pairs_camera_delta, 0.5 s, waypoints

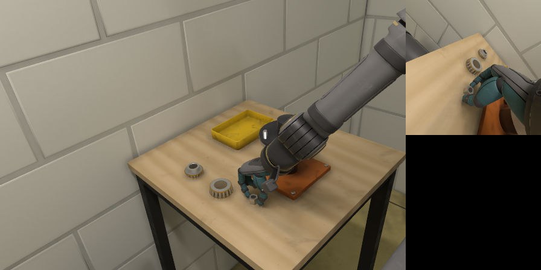R 110 133 707, 12 85 51, -65 -32 69, 13, tips 13 22 104, 13 58 105, 6 37 56. Base. Camera 504, -12 -85 -51

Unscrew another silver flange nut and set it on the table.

position x=+4 y=-86 z=-29 rotation rx=+0.0 ry=-0.4 rz=+0.0 grip=+1 thumb thumb_x=+0 thumb_y=+0 thumb_z=+0 index index_x=+0 index_y=+0 index_z=+0 middle middle_x=-1 middle_y=-1 middle_z=+6 | base forward=+0 left=+0 turn_left=+0.0
